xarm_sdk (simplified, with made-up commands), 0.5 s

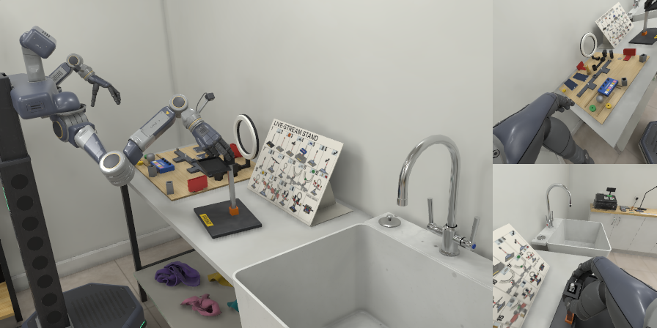R 506 -579 244, 52 -10 -84, -18 -98 1, 25, tips 15 26 124, 23 66 125, 6 66 125, -10 43 56, -22 42 51. L 348 328 293, -8 -16 -98, -91 42 0, 96, tips 15 12 123, 21 -106 124, 4 -106 125, -13 -107 122, -28 -104 102. Base. Camera -235 -2038 828, 45 82 -36, 86 -51 -8
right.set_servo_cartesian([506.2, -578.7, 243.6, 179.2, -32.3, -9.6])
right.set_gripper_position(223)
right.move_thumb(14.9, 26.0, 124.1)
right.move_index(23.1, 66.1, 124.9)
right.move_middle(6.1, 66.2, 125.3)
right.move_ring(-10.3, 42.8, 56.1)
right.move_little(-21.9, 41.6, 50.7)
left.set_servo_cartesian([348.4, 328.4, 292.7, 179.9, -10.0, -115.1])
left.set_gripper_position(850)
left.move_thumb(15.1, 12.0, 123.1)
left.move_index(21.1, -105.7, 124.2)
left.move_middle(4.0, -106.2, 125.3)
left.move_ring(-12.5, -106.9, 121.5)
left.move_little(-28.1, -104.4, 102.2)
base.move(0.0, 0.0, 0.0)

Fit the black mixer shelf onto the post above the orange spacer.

right.set_servo_cartesian([505.8, -578.8, 164.4, 179.1, -32.4, -9.6])
right.set_gripper_position(94)
right.move_thumb(15.5, 40.3, 120.3)
right.move_index(22.6, 59.8, 123.4)
right.move_middle(5.5, 57.9, 122.4)
right.move_ring(-10.6, 42.3, 55.7)
right.move_little(-21.5, 41.6, 50.6)
left.set_servo_cartesian([348.3, 328.4, 292.7, 179.9, -10.0, -115.1])
base.move(0.0, -0.2, 0.0)
